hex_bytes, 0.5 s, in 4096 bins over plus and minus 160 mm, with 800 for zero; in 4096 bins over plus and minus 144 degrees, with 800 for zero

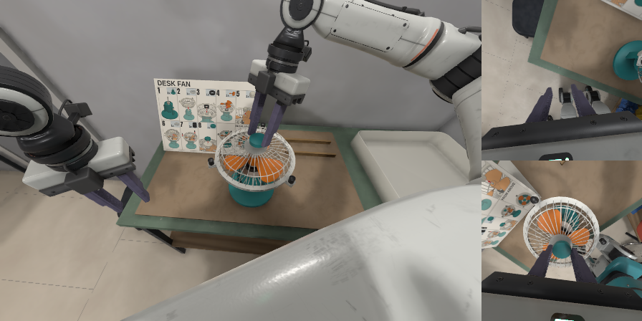R 50 299 325, -19 97 -15, 60 -1 -80, 47. L -259 358 164, 0 100 0, 91 0 42, 49. Base. Head -21 51. Camera 578, 0 78 63, 100 0 0

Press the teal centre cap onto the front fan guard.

7FA7CE841800800800B548008008008008008009EC800800800800800
